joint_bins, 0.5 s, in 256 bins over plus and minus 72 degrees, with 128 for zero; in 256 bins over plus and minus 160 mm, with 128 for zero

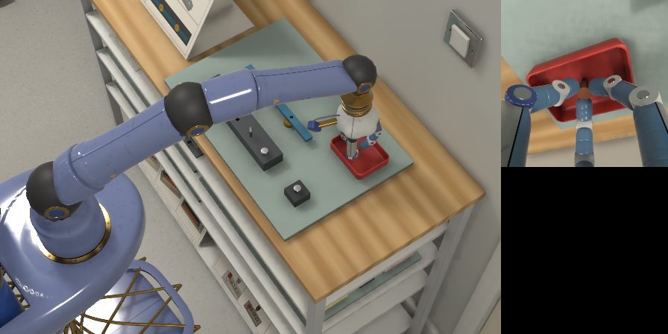R joints 29 50 12 54 -11 72 -53, 633 -247 912, 7 -4 -100, 82 57 3, 13, tips 0 -15 145, 12 7 145, -12 7 145. Torso joints 457. Base. Camera -114 -894 2412, 31 42 -85, 79 -62 -3

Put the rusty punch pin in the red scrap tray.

128 128 127 125 129 132 131 33 128 124 128 132 130 129 124 130 129 128 128 128 128
